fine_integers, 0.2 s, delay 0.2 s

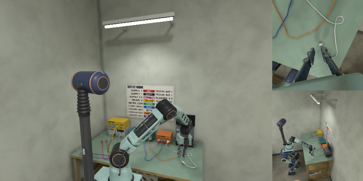R 484 -287 815, 15 11 -98, 58 -82 0, 26. Base. Camera -752 -421 1510, 92 37 -15, 37 -93 -3
48350,-28700,81527,-29273,-9308,-2680,2600,0,0,0

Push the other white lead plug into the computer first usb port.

48232,-28882,81182,-29310,-9329,-2555,2601,6,-1,1
